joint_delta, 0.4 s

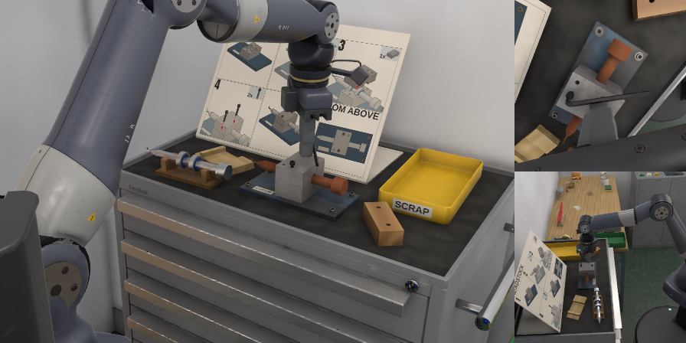R joints 47 42 59 1 78 37, 435 -404 103, 3 -1 -100, -100 -9 -3, 0. Torso joints 531. Base. Camera -567 -170 526, 90 -13 -42, -14 -99 2

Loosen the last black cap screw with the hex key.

R520587349499565481500
